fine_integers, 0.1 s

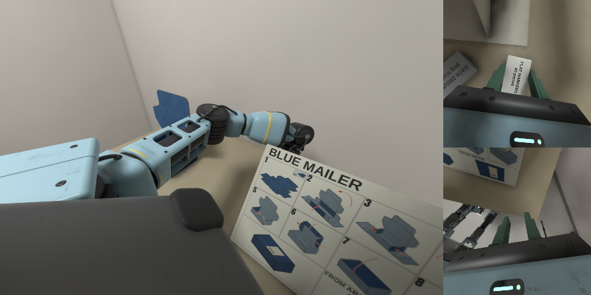R 366 -214 265, 24 9 -97, 74 -66 12, 31. L 548 297 32, -44 -9 -89, -21 98 0, 48. Base. Head 59 36. Camera 181 75 479, 42 69 -59, 86 -52 0
36618,-21384,26547,28167,12876,3988,3053,54839,29745,3182,2800,-26620,605,4793,0,0,0,10261,6263

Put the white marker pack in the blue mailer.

36619,-21412,26537,28169,12875,3990,3052,54804,29882,5182,2794,-26629,614,3831,-1,18,1,10255,6265
